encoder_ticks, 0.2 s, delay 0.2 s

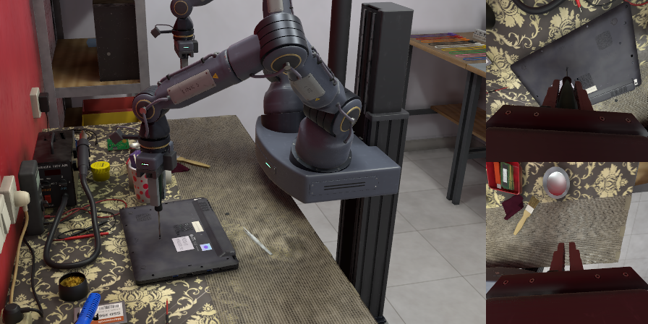R joints 0 3 -23 112 -20 59 -13, 341 -377 233, 0 0 -100, 0 -100 0, 8. L joints 29 41 35 94 -50 62 0, 498 261 131, 0 1 -100, -46 -89 0, 26. Torso joints 498. Base. Camera 588 1452 747, -22 -89 -41, -97 23 1
2046,2082,1789,3317,1820,2724,1895,8,2374,2512,2445,3115,1484,2755,2052,26,498,0,0,2048

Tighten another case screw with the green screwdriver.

2045,2081,1789,3316,1820,2726,1895,9,2302,2485,2336,3112,1562,2713,2579,0,497,0,0,2048
